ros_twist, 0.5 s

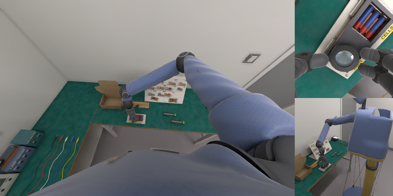R 538 105 43, 1 0 -100, -92 -39 -1, 51, tips 0 -37 160, 15 36 161, -15 36 162. Base. Head -5 55. Camera 130 -9 934, 57 -5 -82, -9 -100 0

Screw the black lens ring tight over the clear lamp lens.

twist: {linear: {x: -0.002, y: 0.000, z: -0.001}, angular: {x: 0.00, y: -0.01, z: 1.86}}
gripper: {position: 0.051}
thumb: {thumb_x: 0.000, thumb_y: 0.000, thumb_z: 0.000}
index: {index_x: 0.000, index_y: 0.000, index_z: 0.000}
middle: {middle_x: 0.000, middle_y: 0.000, middle_z: 0.000}
cmd_vel: {linear: {x: 0.000, y: 0.000}, angular: {z: 0.000}}
head: {pan: 0.00, tilt: 0.00}
